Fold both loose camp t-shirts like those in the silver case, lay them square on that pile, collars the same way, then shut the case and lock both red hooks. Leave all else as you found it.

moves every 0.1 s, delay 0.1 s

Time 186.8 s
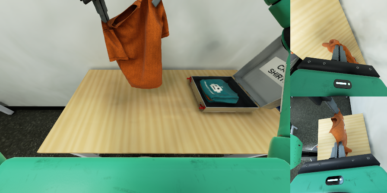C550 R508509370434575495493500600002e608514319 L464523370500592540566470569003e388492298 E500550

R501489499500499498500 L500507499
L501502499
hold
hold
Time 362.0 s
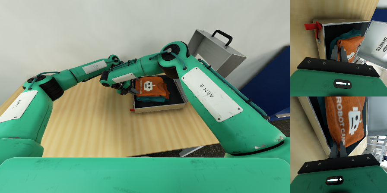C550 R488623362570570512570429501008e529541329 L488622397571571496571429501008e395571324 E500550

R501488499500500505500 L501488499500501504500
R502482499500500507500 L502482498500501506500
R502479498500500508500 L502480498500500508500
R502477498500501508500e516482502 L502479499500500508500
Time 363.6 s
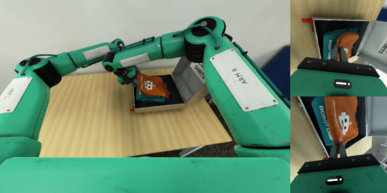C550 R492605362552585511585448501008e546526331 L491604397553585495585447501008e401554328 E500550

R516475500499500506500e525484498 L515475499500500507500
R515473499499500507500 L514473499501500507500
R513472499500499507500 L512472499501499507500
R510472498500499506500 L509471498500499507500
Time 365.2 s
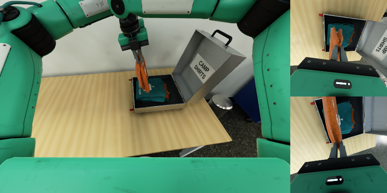C550 R495560358518598510598481507008e574504324 L492560393519598496598481506007e418520328 E500550

R483497487500498505500 L481497486500498506500
R479497484499499505500 L478497484499498506500
R476497483499499506500 L475496483499499506500
R474498482500499506500e488500501 L473497482499499505500
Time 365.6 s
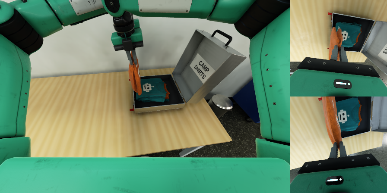C550 R487559353510599509599489509008e572504324 L484559387511599496599490509007e412517326 E500550

R473498482500499505500e486499500 L472497482499499505500
R471497482500499505500e484501501 L471497481499499506500
R470498482499499506500e483503502 L470498482500499506500
R471498483499499506500 L469498483500499506500
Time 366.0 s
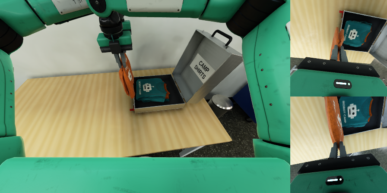C550 R475559345502600509599497510008e567504324 L471558380503600495599498510007e403514321 E500550

R471498484500499506500 L469498484499499506500
R470499485500499506500 L470498485499499505500
R471499487499499506500 L471498487499500505500
R472499489499499506500 L472499489499500506500
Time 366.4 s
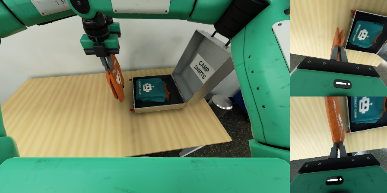C550 R462559339494600508599505512008e559505325 L458558374496600495599505511007e393513315 E500550

R473499491500500506500e483503499 L473500491499500506500
R473501492500500506500e481503499 L472500492499500506500e488498490
R470502493500500506500e479506500 L469501492499500506500
R468503493500500506500e477509501 L468503492500500506500
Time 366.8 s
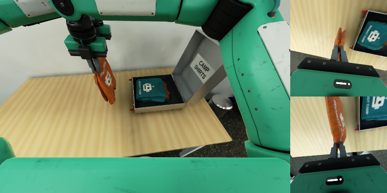C550 R450559336486599507598513512008e551506324 L445558371487599494598513511007e386513311 E500550

R467505492499500505500e476510500 L467505492500500506500
R467507492499500505500e476510499 L467506493499500505500
R467508493500500506500e476511499 L467507493499500505500e487500488
R468509494500500506500e478512499 L468508493499500506500e489495486
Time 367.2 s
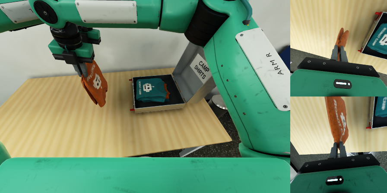C550 R435562333479598506597520511008e541509324 L431561368480598493597521511007e379514305 E500550

R470509493500500506500 L469508493500500506500e489498488
R472510493500500506500 L471510494500500506500e489504491
R474512494500500506500 L474511494499500506500e490506493
R477513496500500506500 L477512495499499506500
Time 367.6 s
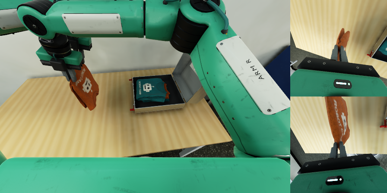C550 R422566330471596505595528511007e532513323 L418566366472596492595529511007e373513299 E500550

R481513497500500506500 L481513496500500506500
R486514496499500506500 L486514497500500506500
R490515497499500506500 L490515497499500506500
R493520498500500507500 L494519498499500506500
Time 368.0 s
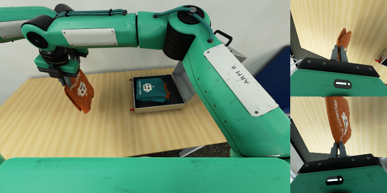C550 R414573329464593504593536511007e528519323 L410572365464593492592537511007e370515297 E500550

R496525499500500507500 L495525498499500507500
R498529499500500506500e503517507 L497528499500500506500
R500529499500500505500e504515506 L500529499500500505500
R505527499500500504500 L506527499500500503500
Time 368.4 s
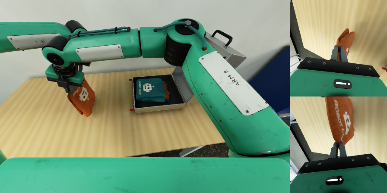C550 R412584329455589504589544511007e529525326 L408583364456589490589544510007e371519300 E500550

R512524500 L512524500500500502500
R519522502 L518522502e514505516
R523521502500500501500 L522521502500500501500
R524521502 L523520502
